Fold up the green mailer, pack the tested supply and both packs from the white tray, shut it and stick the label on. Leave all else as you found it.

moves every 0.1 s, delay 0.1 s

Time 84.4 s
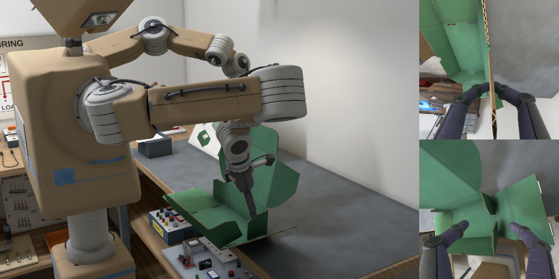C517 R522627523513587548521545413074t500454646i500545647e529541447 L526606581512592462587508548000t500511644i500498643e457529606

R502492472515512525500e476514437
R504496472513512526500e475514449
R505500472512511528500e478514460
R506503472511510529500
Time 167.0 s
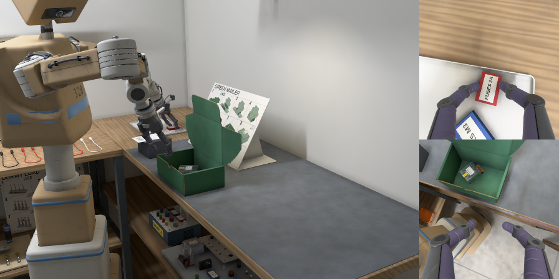C517 R459618600520592533572509431048t500467646i500532646e446535525 L448659815538587532565500424036t500527646i500475646e386563765

L498496499t500489497i500515496
L498491499t500488497i500516496
L499482499t500487497i500517495
L499472498t500492498i500511497
L499466493500501500500t500508502i500490503
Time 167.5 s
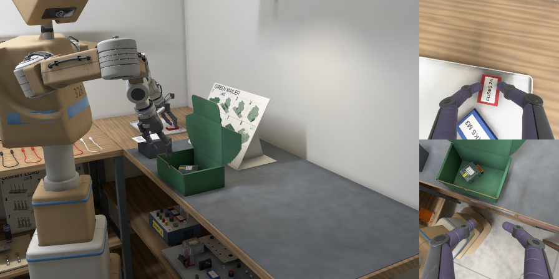C517 R459618600520592533572509431048t500467646i500532646e446535525 L448655815538587532565500424017t500518644i500485644e384561766

L499465486500503500500
L499473482500504500500
L499486489
hold
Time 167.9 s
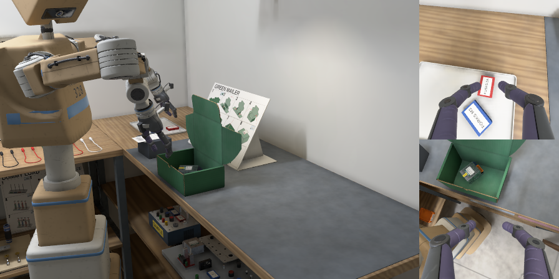C517 R459618599520592533572509431048t500467646i500532646e446535525 L448642810540586531562500422033t500525646i500476646e376553769

L500499499
L499499500500501500500t500508500i500491500
L497502504500503500500t500515500i500485500
L496505508500505500500t500513500
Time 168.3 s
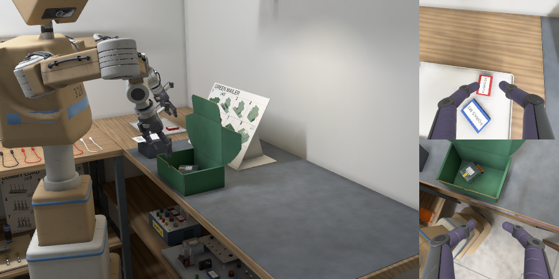C517 R459618600520592533572509431048t500467646i500532646e446535525 L449642810540586531561500421037t500527646i500474647e376553769

L497506509500506500500
L498505508500506500500
L499502504
hold
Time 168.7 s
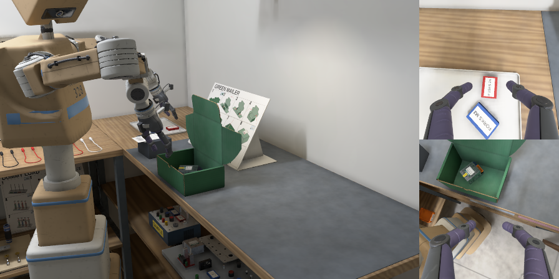C517 R459618600520592533572509431048t500467646i500532646e446535525 L448645814542587527555500416063t500540646i500461647e377555768

hold
hold
hold
L498504498
L498512497500499500500
